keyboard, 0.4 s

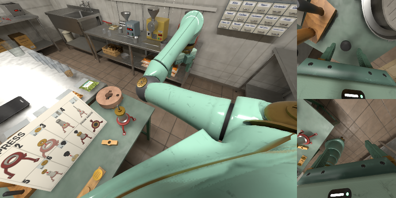R 162 333 446, 0 100 0, 90 0 44, 110. L -689 607 -144, 0 100 0, -4 0 -100, 66. Base. Camera 682, 0 79 62, 100 0 0

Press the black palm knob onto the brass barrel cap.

L> a10 f21 w1 x10
